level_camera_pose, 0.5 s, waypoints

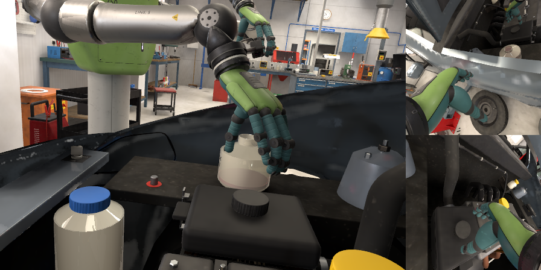R 98 153 482, -2 100 1, 71 2 -71, 88, tips 15 -5 124, 21 99 125, 4 98 125, -12 99 122, -28 99 105. L 145 -20 997, 0 100 0, -64 0 76, 96, tips 15 12 123, 21 -106 124, 4 -106 125, -13 -107 122, -28 -104 102. Camera 1128, 2 26 97, 100 -9 0
R524538371498600501571502429088t500500500i500500500m500500500r500500500l500500500 L536495499500600500436500576096t500500500i500500500m500500500r500500500l500500500

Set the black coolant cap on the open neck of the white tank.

R527545369499600500571500429088t500500501i500501500
